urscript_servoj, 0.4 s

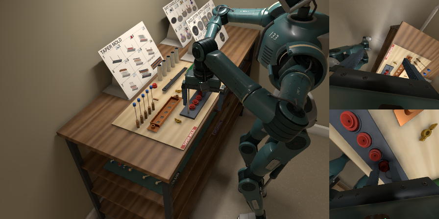R joints 85 25 -108 104 -100 71 27, 397 -64 901, 0 0 -100, 82 -58 0, 28. L joints 116 78 -94 118 -75 106 -51, 350 349 1158, 0 0 -100, 100 -7 0, 110. Torso joints 466. Base. Camera 281 1065 1742, 21 -73 -65, -97 -23 -5
servoj([1.4797, 0.4303, -1.8930, 1.8181, -1.7472, 1.2446, 0.4769]) # right
rq_move(189) # right
servoj([2.0225, 1.3630, -1.6344, 2.0677, -1.3018, 1.8565, -0.8985]) # left
rq_move(0) # left
set_torso([0.466])
set_base([0.000, 0.000, 0.0000])

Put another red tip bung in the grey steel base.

servoj([1.4784, 0.4302, -1.8940, 1.8178, -1.7489, 1.2431, 0.4773]) # right
rq_move(166) # right
servoj([2.0230, 1.3627, -1.6339, 2.0669, -1.3012, 1.8578, -0.8985]) # left
set_base([0.000, 0.000, 0.0001])
